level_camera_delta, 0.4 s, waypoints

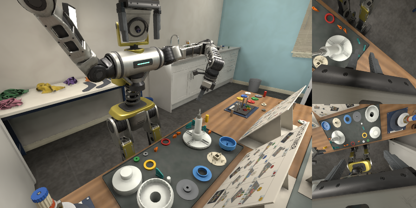R -44 17 516, 0 100 0, -75 0 -66, 110. L 244 366 811, -30 94 12, 39 1 92, 30. Base. Camera 578, -1 44 90, 100 3 0

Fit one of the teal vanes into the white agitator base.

R500500500 L500646515502497503500 B500500500
